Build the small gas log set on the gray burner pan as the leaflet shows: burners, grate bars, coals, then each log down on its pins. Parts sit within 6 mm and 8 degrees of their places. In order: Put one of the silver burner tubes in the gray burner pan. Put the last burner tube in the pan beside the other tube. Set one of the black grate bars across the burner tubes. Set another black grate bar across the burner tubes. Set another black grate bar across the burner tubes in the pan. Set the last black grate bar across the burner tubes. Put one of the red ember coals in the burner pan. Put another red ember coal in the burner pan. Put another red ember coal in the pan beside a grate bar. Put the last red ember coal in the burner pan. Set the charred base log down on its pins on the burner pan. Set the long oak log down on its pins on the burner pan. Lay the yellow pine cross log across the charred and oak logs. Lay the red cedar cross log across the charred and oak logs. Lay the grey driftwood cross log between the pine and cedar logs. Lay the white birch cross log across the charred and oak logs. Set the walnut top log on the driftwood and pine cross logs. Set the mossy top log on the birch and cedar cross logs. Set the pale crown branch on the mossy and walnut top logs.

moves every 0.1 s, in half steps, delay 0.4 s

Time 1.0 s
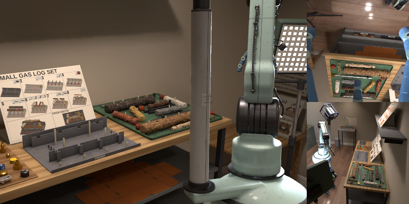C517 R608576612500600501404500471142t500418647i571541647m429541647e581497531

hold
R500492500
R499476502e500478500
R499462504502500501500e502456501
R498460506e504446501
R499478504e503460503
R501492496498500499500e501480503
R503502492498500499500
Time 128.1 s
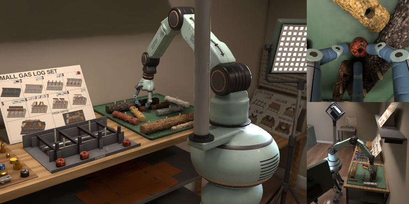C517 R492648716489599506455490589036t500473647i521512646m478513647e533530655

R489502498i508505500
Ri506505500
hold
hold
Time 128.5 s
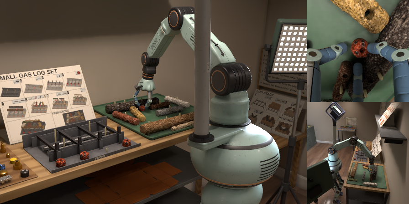C517 R492648716489599506455490589041t500471647i524513647m475514647e533530655

Ri501502500
Ri500501500
Rt500504500i499500500m503498500
Ri496498500
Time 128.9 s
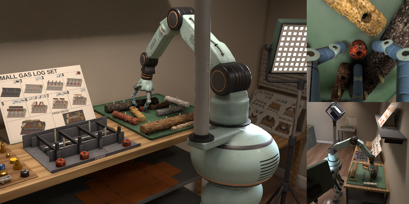C517 R491648716489599506455490589051t500468647i531518647m473516647e532530655

R500502500m503498500
R500506500i496498500
R500510500i496498500
R500510500t500501500i499500500m501499500
R500508500i497498500
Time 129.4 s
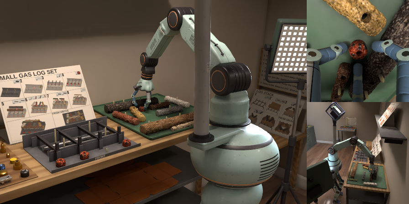C517 R490648716489599506455490589047t500471647i531518647m474515647e532530655

R500506500
R500506500
Rt500499500
hold
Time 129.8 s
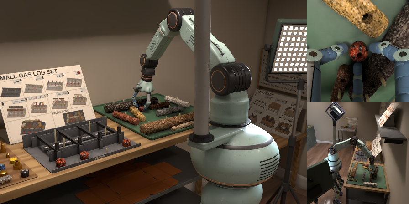C517 R490650716489599506455490589042t500472647i526516647m476514647e532531656

Rm499501500
hold
Rt500504500i497499500m503498500
Rt500507500i495497500m505497500
Rt500505498i495497498m506497498
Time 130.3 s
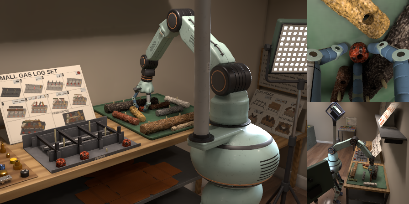C517 R490651716489599506455490589040t500472647i524514646m476514647e532532656

Rt500508497i490495496m510494496
Rt500508496i488494495m512493495
R499488499i489494496m511494496
R498472496500498500500m510495496
R495452476500488497500
